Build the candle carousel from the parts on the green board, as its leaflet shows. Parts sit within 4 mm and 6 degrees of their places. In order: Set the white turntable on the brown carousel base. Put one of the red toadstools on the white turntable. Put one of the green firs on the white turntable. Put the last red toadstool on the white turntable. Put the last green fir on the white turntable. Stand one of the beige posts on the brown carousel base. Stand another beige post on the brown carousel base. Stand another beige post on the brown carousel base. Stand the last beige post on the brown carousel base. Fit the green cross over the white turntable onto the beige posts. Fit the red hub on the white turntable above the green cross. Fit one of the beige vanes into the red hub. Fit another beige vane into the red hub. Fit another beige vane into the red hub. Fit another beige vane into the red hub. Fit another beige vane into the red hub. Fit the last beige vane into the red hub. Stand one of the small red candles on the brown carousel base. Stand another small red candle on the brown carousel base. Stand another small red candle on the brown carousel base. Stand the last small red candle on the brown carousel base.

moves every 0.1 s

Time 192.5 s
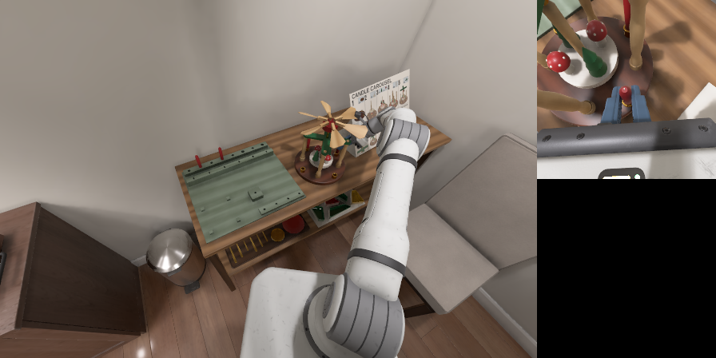C552 R580675433436577509516501599013e584592350

hold
R500500500500500500510
R500500500500500500507
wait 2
R502497499500500499506
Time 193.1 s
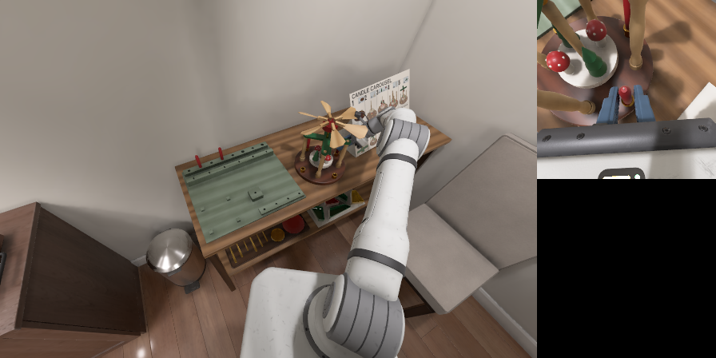C552 R580675433436577509516501599020e584592350

R507491498
R513483499
R518476501502501500500
R520468506506501501500
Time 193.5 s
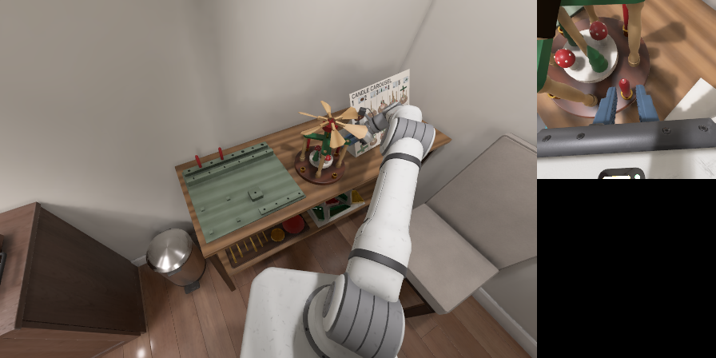C552 R584670433437577510516501599026e585589349

R520458515512502502500
R518450523516502502500
R515445527518502501500
R509443527517502501500
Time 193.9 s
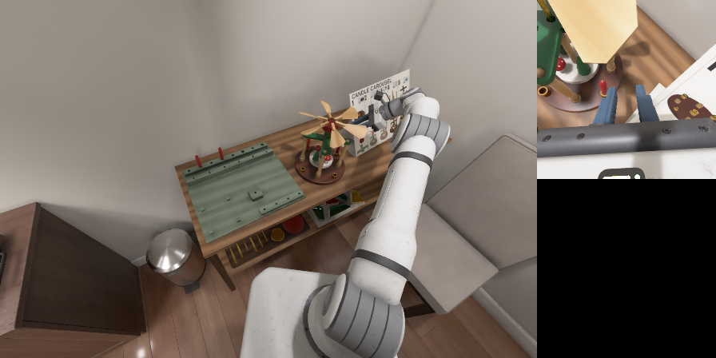C552 R593649441436572528519480596026e588584346

R500444526516502500500
R489449526514501499500
R475455524510500499500
R463465522506499498500
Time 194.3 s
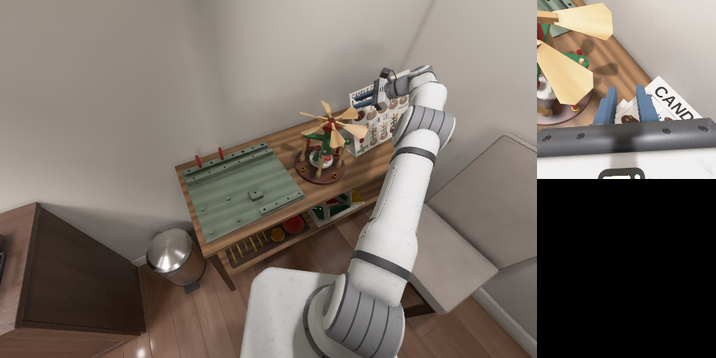C552 R590630451437566541520463591026e585578345

R453475519502499497500
R445483516500498496500
R441492512498497496500
R440499509497497496500
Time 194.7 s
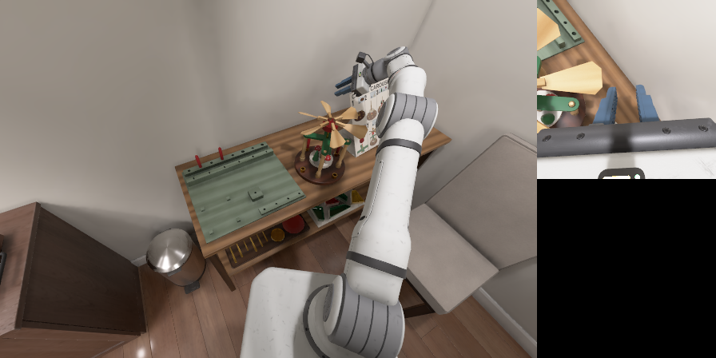C552 R566620459439568540515460590026e573572348

R440505507496496496500
R440508505496496496500
R441513502496495496500
R442517500496495496500
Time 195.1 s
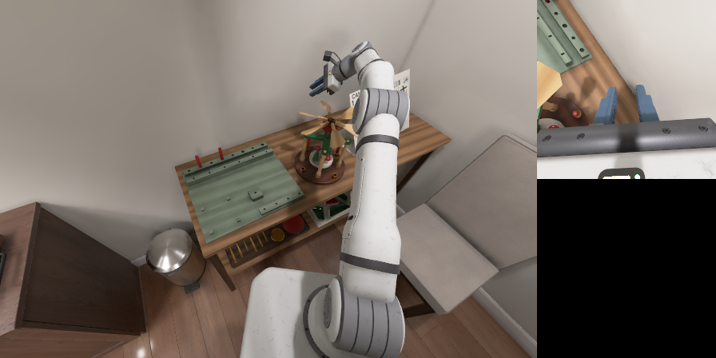C552 R541623461441574533507465593026e560571351

R442521498496494497500
R443523496497494498500
R444524494497495499500
R444524491497495501500
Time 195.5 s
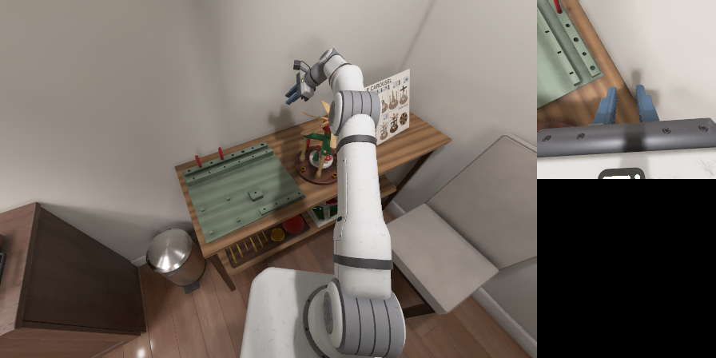C552 R517633459441577524499469595026e548574353

R444525488497496503500
R446527485497497505500
R447526482496497506500
R448527479496498508500
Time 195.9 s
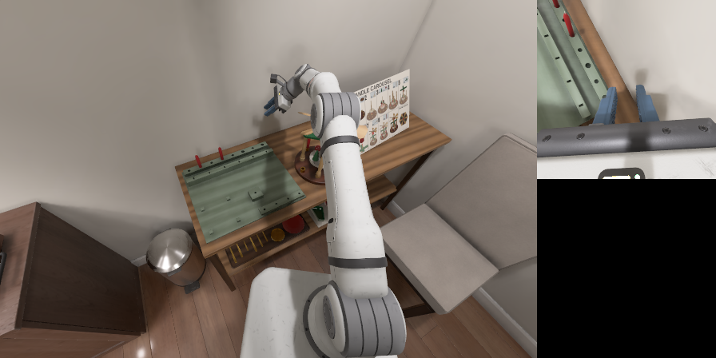C552 R494644453436575517495474596026e538576354

R450528476495499509500
R452528473493499510500
R454528470492499510500
R455529468491499511500
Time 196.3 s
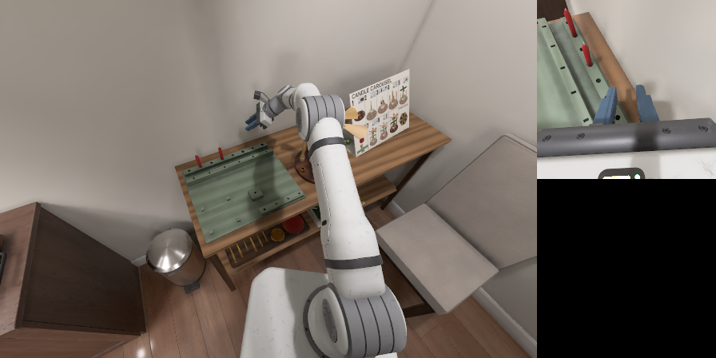C552 R473656442426566509497483598026e530577354

R456528466490499512500
R460526467489498511500
R466522472491497510500
R474516478493498508500
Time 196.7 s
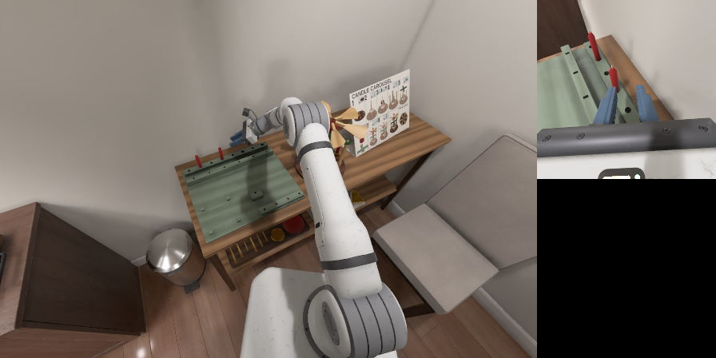C552 R456667429416554498496496600026e523583355

R482511486495499505500
R488506492
R493503497499499501500
R497502499
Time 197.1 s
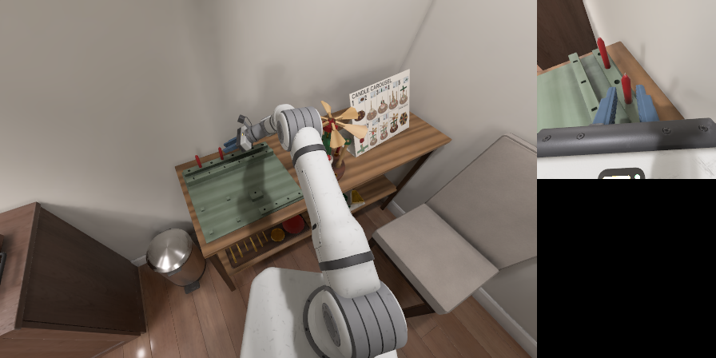C552 R450670425414550495495501600026e520586355

R499501500500500501500
hold
hold
hold
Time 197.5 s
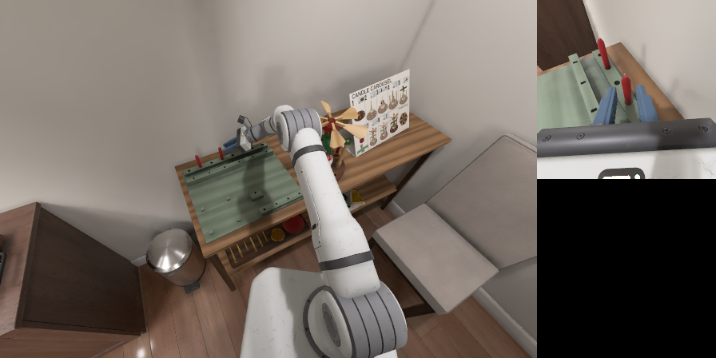C552 R450671425413549495495501600026e520587355

R493504499
R486508499
R484509499
R487507500500500500494
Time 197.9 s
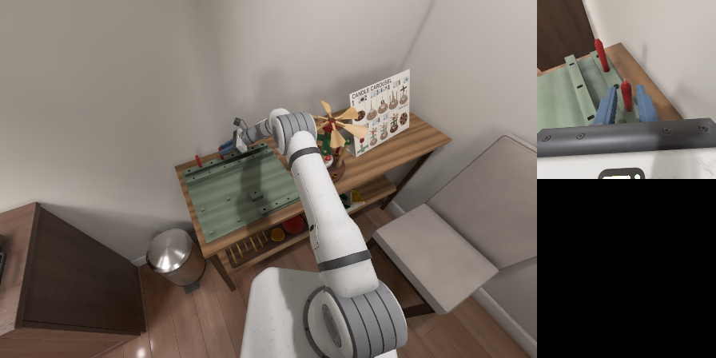C552 R445674424413549495494501600026e517590355

R492504499
R495503499
hold
R499500500
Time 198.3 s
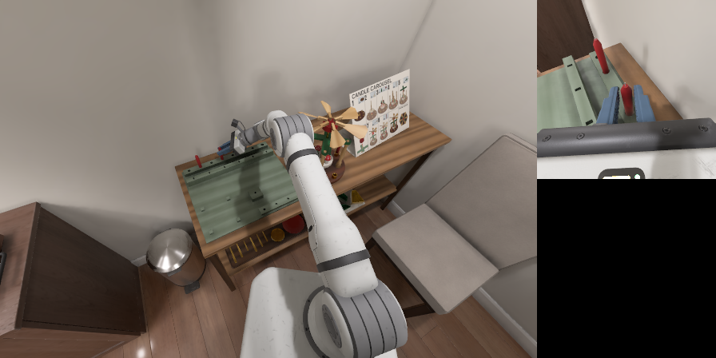C552 R443675424413549495494501600020e516591355

R500499500500500500488
hold
R500500500
hold
hold
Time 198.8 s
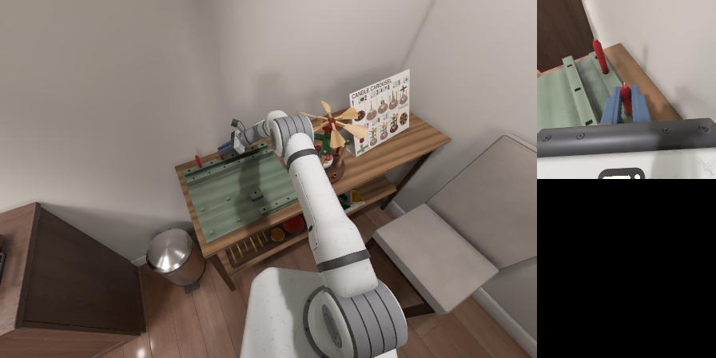C552 R443675424413549495494501600013e516592355

R500500500500500500504
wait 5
R500491500
R500482500
R500474499
